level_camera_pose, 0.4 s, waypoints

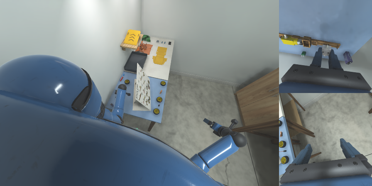R 557 740 158, 17 83 53, 86 14 -49, 94. L -230 888 469, -36 93 10, -27 -1 -96, 25. Base. Camera 1734, 0 86 51, 100 0 0
R639685289517583553586514451094 L442722367464593510473499404025 B500500500

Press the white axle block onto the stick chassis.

R639685290 L442723367464593510473499404000
